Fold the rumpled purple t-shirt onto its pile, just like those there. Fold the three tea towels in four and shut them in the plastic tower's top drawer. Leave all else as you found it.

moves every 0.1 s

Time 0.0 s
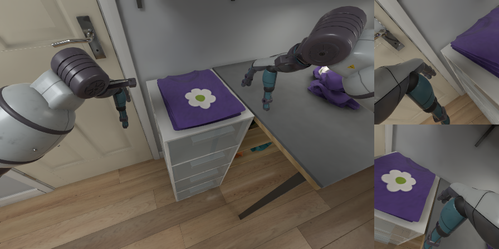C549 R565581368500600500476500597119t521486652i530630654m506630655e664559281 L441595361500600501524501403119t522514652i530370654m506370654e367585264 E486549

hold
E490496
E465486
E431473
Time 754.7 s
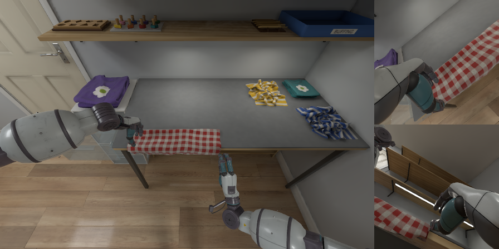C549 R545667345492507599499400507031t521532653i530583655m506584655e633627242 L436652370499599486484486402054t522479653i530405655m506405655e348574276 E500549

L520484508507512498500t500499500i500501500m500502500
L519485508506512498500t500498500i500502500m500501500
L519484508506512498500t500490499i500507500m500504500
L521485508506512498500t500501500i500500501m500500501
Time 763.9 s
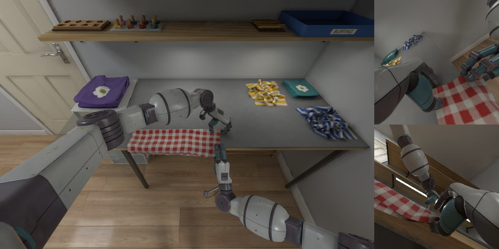C549 R543671362495507600499400507038t522528653i530587654m506587654e624633251 L546664392497600500400497503041t521473653i530412655m506412654e433590331 E500549

R500498499t500503500i500496500m500496500 L495503500t500497500m500505500
Rt500503500i500496500m500496500 L496502500t500497500i500505500m500505500
R500498500t499503500i500496500m500496500 L496502500t500497500i500504500m500505500
Rt499503500i500496500m500496500 L496502501t500497500i500504500m500505500
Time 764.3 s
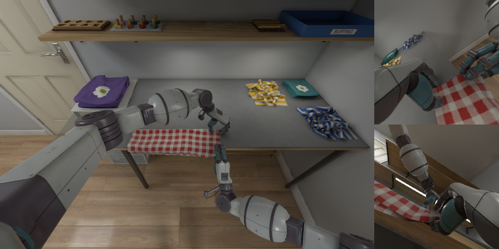C549 R543671362495507600499400507030t522532653i530582654m506582654e624632251 L545664391497600500400497503032t522470653i530417655m506418654e432591331 E500549

R500499499t500503500i500496500m500496500 L496503501t500496500i500505500m500505500
R500499499t500504500i500496500m500496500 L497503500t500496500i500505500m500505500
R500499499t500504500i500496500m500496500 L496503500t500496500i500505500m500505500
R500499500t500504500i500496500m500495500 L496503500t500496500i500506500m500505500
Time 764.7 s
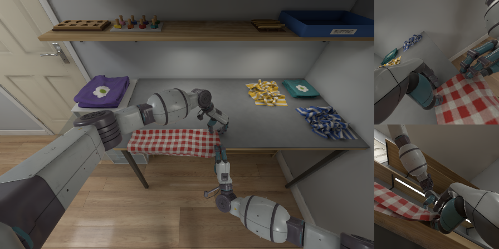C549 R543670362495507600499400507021t521536653i530577654m506577654e625632251 L544664392497600500400497503022t522466653i530421655m506425655e431591331 E500549

R500499500t500504500i500495500m500495500 L496503500t500496500i500506500m500505500
R500498500t500504500i500495500m500495500 L496503500t499496500i500506500m500505500
R500498499t500504500i500495500m500495500 L495503501t499496500i500507499m500505500
Rt500504500i500495500m500495500 L495503501t500496500i500507499m500506499
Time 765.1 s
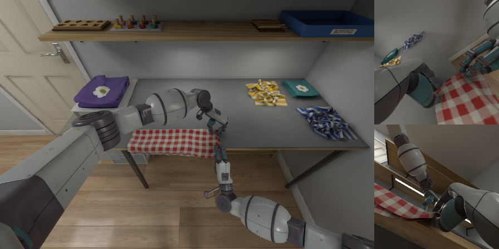C549 R543669361495507600499400507010t522541653i530571655m506570654e625632251 L543664392497600500400497503012t521461653i530428655m506430655e430591330 E500549

R499499499t500504500i500495500m500495500 L495503501t500495500i500507499m500506499
Rt500504500i500495500m500495500 L496503500t500495500i500505500m500506500
R500498499t500504500i500494500m500495500 L496503500t500494500i500505500m500506500
Rt500504500i500494500m500495500 L496503500t500494500i500506500m500506500
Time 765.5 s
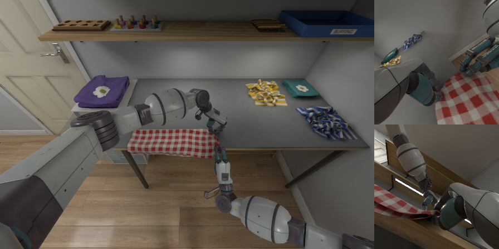C549 R543669361495507600499400507001t522544653i530566655m506565655e626632250 L541664392496600500400496503004t522458654i530433655m506435655e429591330 E500549

Rt500505500i500494499 Lt499493499i500507499m500505499
Rt500503499i500496498m500499499 Lt500491498i500507498m500504498
Rt501518494i499487495m500493496 Lt502475491i499517493m501509495
Rt503532488i498478491m501488494 Lt504462484i498524489m502513493
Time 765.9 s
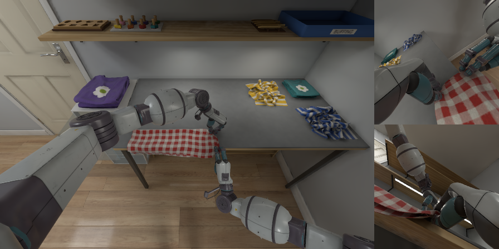C549 R543669361495507600499400507000t522544654i530564655m506563655e626631250 L541664392496600500400496503000t521457654i531438655m505438655e428591330 E500549

Rt505541481i498471486m501486492 Lt506458481i497526487m502515492
Rm501489494
hold
Lm502514492
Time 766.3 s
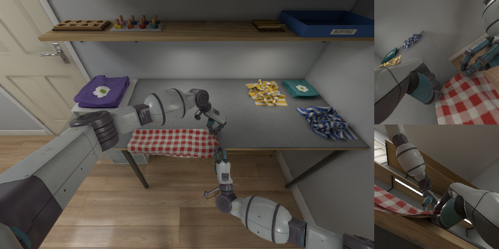C549 R543668361495507600499400507000t521546654i530563655m505556652e626631250 L541664392496600500400496503000t522455654i531437655m505439655e428591330 E500549

hold
R500498500500500499500 L499501500
R499493500500500496500 L498496500m503512493
R499489500500500494500 L498490500
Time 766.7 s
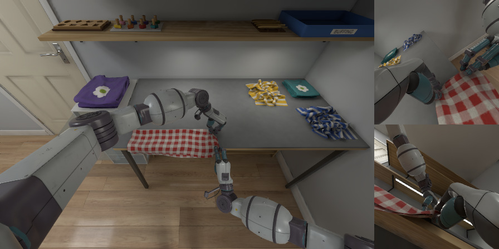C549 R542667360495507600497400507000t521546653i530563655m505556652e627631250 L540664391496600500400496503000t522454654i531436655m506440654e428590330 E500549

R499487499500500494500 L499485501
R498486499500500492500 L499485500e496490504
R496484499500500490500 L497484499
R496482499500499488500 L495482500
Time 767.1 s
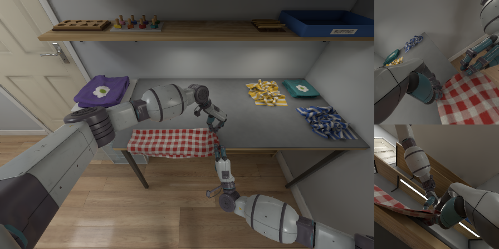C549 R541661360497508600485401507000t521546653i530564655m505556652e631627250 L540657391496600500400496503000t524454654i532436655m511439655e425587331 E500549

R495481499500499487500 L494481501
R495481499500499486500 L495482501
R494481499500500486500 L495482500
R496484499500500489500 L496485500
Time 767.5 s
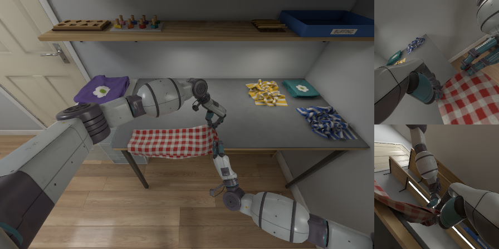C549 R539653360498508600466406507000t521546653i530564655m505556652e638621250 L537649391496600500400496503000t524454654i532436655m511439655e422583332 E500549

R497492499500499494500 L497491500
L499498500
hold
hold
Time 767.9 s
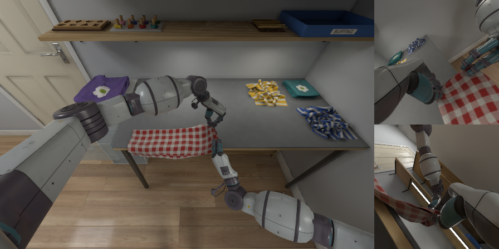C549 R538651360498509600461408507000t521546653i530564655m505556652e639620250 L537647391496600500400496503000t524454654i532436655m511439655e421583332 E500549

hold
hold
hold
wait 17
R493490500500500494500 L492492500
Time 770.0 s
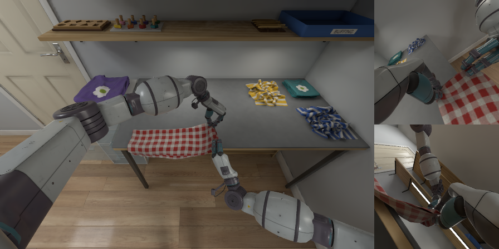C549 R538651360498509600461408507000t521546653i530564655m505556652e639620250 L537647391496600500400496503000t524454654i532436655m511439655e421583332 E500549

R486481499500500487500e507491505 L485484500500499499500e483491499
R482476499500500485500e508489506 L481480501500499498500
R481478499500500485500 L480482500
R482477500500500485500 L481481501500500499500
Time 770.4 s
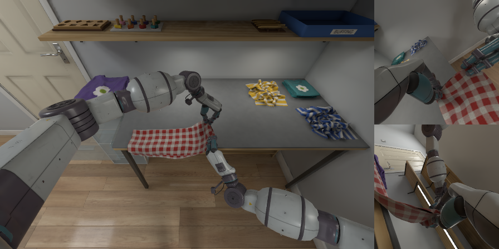C549 R532643360500509600443418507000t521546653i530564655m505556652e642617252 L530640391498600500400498502000t524454654i532436655m511439655e414579331 E500549

R483477500500499485500 L481480501500499499500
R483477499500499485500 L481482500499499499500
R481478499500499485500 L481482500499500498500
R477481499500499485500 L477485501500500498500
